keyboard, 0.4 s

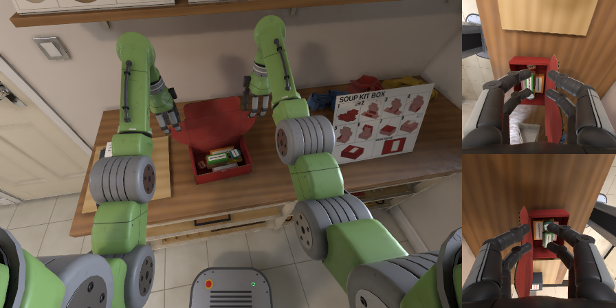R 80 503 544, -10 99 -6, 25 -3 -97, 26, tips 18 -21 147, 18 21 147, -18 21 147, -18 -21 147. L -198 503 473, 11 99 0, -25 3 97, 26, tips 18 21 147, 18 -21 146, -18 -21 146, -18 21 146. Base. Head 0 55. Camera 750, 0 82 57, 100 0 0

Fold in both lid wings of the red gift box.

R> a7 r6 w29 L> a7 r6 w29
